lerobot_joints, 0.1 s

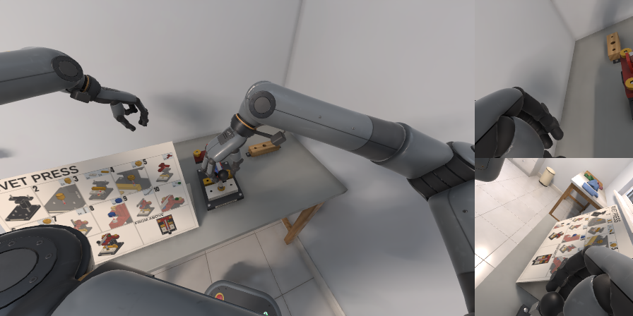R joints 80 36 -59 111 111 -72 -36, 390 121 981, 1 0 -100, -56 83 0, 35, tips 16 21 123, 26 73 125, 6 73 125, -13 41 62. L joints 72 124 -70 118 119 -49 -10, 482 450 1032, 0 0 -100, -94 33 0, 19, tips 17 -29 123, 25 -65 124, 6 -65 125, -13 -40 66. Torso joints 578. Base. Head 14 46. Camera 128 19 1334, 67 17 -72, 24 -97 0
{"right_j1.pos": 80.0, "right_j2.pos": 35.8, "right_j3.pos": -58.8, "right_j4.pos": 110.7, "right_j5.pos": 111.3, "right_j6.pos": -71.6, "right_j7.pos": -35.7, "right_grip.pos": 37, "right_thumb_x.pos": 16.2, "right_thumb_y.pos": 21.3, "right_thumb_z.pos": 123.3, "right_index_x.pos": 25.9, "right_index_y.pos": 73.2, "right_index_z.pos": 124.7, "right_middle_x.pos": 5.6, "right_middle_y.pos": 72.7, "right_middle_z.pos": 124.6, "right_ring_x.pos": -13.3, "right_ring_y.pos": 41.2, "right_ring_z.pos": 61.7, "left_j1.pos": 71.9, "left_j2.pos": 124.2, "left_j3.pos": -70.3, "left_j4.pos": 118.4, "left_j5.pos": 118.7, "left_j6.pos": -49.4, "left_j7.pos": -10.4, "left_grip.pos": 20, "left_thumb_x.pos": 16.7, "left_thumb_y.pos": -29.2, "left_thumb_z.pos": 123.0, "left_index_x.pos": 25.2, "left_index_y.pos": -65.3, "left_index_z.pos": 124.3, "left_middle_x.pos": 5.6, "left_middle_y.pos": -65.1, "left_middle_z.pos": 124.6, "left_ring_x.pos": -13.1, "left_ring_y.pos": -40.0, "left_ring_z.pos": 66.4, "t1.pos": 578.0, "forward.pos": 0.0, "left.pos": 0.0, "turn_left.pos": 0.0, "pan.pos": 13.8, "tilt.pos": 46.1}

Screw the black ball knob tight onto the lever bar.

{"right_j1.pos": 81.6, "right_j2.pos": 25.9, "right_j3.pos": -56.6, "right_j4.pos": 97.1, "right_j5.pos": 119.7, "right_j6.pos": -88.5, "right_j7.pos": -61.2, "right_grip.pos": 37, "right_thumb_x.pos": 16.3, "right_thumb_y.pos": 21.5, "right_thumb_z.pos": 123.4, "right_index_x.pos": 25.5, "right_index_y.pos": 72.6, "right_index_z.pos": 124.4, "right_middle_x.pos": 5.6, "right_middle_y.pos": 71.9, "right_middle_z.pos": 124.4, "right_ring_x.pos": -13.3, "right_ring_y.pos": 40.2, "right_ring_z.pos": 65.9, "left_j1.pos": 71.9, "left_j2.pos": 124.2, "left_j3.pos": -70.4, "left_j4.pos": 118.4, "left_j5.pos": 118.8, "left_j6.pos": -49.4, "left_j7.pos": -10.5, "left_grip.pos": 20, "left_thumb_x.pos": 17.0, "left_thumb_y.pos": -29.7, "left_thumb_z.pos": 123.1, "left_index_x.pos": 25.1, "left_index_y.pos": -65.4, "left_index_z.pos": 124.3, "left_middle_x.pos": 5.6, "left_middle_y.pos": -64.7, "left_middle_z.pos": 124.7, "left_ring_x.pos": -13.2, "left_ring_y.pos": -40.3, "left_ring_z.pos": 66.1, "t1.pos": 578.0, "forward.pos": 0.0, "left.pos": 0.0, "turn_left.pos": 0.0, "pan.pos": 13.9, "tilt.pos": 46.1}
